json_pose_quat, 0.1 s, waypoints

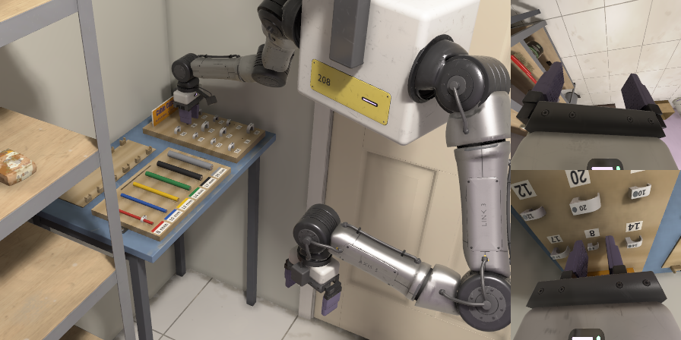R -52 -751 850, 0 0 -100, 94 34 0, 31. L 274 110 932, 0 0 -100, 0 100 0, 94. Base. Camera 1010 742 1903, -55 -61 -57, -75 66 2
{"right": {"position": [-0.052, -0.751, 0.850], "rotation": [0.000, -0.573, -0.820, -0.001], "gripper": 0.031}, "left": {"position": [0.274, 0.110, 0.932], "rotation": [0.000, 0.000, -1.000, 0.001], "gripper": 0.094}, "base": [0.000, 0.000, 0.000]}

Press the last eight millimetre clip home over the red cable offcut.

{"right": {"position": [-0.059, -0.756, 0.834], "rotation": [0.000, -0.573, -0.820, 0.005]}, "left": {"position": [0.275, 0.110, 0.933], "rotation": [0.000, 0.000, -1.000, 0.000]}}
